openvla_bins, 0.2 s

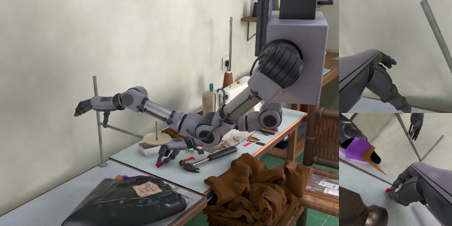R -37 218 1858, -58 79 17, -76 -45 -47, 0, tips 20 42 123, 21 57 126, 5 40 64, -11 37 59, -27 36 55. L -306 20 1640, -49 72 49, 86 50 13, 96, tips 15 12 123, 26 -105 124, 5 -106 125, -16 -106 122, -40 -102 103. Base. Camera 901, -3 -93 -37

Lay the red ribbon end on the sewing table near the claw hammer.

128 128 128 128 128 128 0 128 123 129 129 133 128 128 128 128 128 128 128 128 128 128 128 128 128 128 128 128 255 128 128 128 128 128 128 128 128 128 128 128 128 128 128 128 128 128 128
